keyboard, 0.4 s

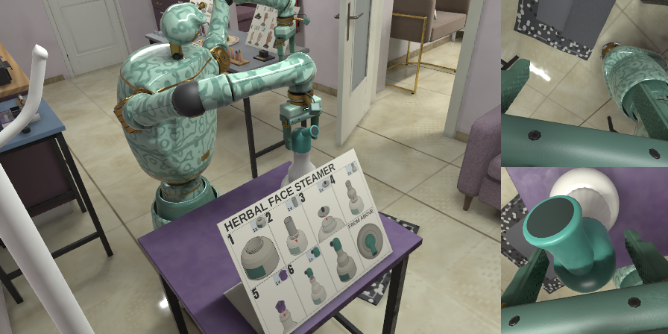R 92 556 959, -1 100 0, -85 -1 -52, 82. L 103 504 1587, 0 100 0, -45 0 -89, 110. Base. Camera 792, -5 55 83, 100 10 0

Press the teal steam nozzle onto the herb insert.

R> d1 r7 z6
